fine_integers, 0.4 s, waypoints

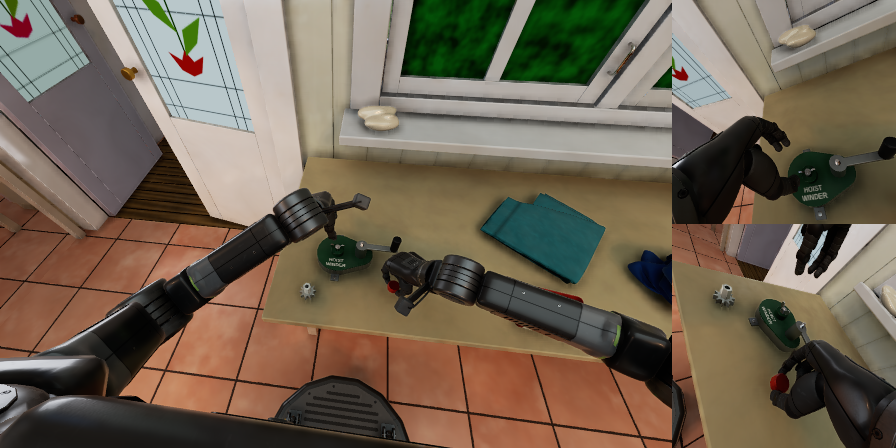R 384 -99 56, 0 0 -100, 78 62 0, 12, tips 17 29 124, 19 66 125, 6 45 63, -11 43 56, -22 42 51. L 474 68 160, 10 -22 -97, -97 -24 -5, 44, tips 15 -17 124, 24 -76 125, 6 -76 125, -10 -40 66, -21 -39 60. Base. Head 7 51. Camera 74 8 680, 61 8 -79, 12 -99 0
38362,-9908,5619,-13683,-28272,1,1218,1736,2856,12410,1897,6628,12526,631,4519,6281,-1055,4251,5605,-2209,4171,5091,47416,6795,16049,23634,-18709,3353,4434,1521,-1660,12439,2380,-7563,12540,580,-7626,12535,-1005,-3972,6645,-2105,-3863,5986,0,0,0,1207,8891

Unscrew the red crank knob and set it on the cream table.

37892,-10401,1669,-14887,-27642,-19,0,1993,4301,11960,1898,5070,12036,632,4446,6242,-1076,4272,5593,-2137,4094,5149,48239,-383,11959,22507,-21701,447,4108,1529,-1890,12425,2370,-7452,12531,580,-7490,12534,-1003,-4062,6643,-2105,-3964,5984,10,-5,0,1193,8893
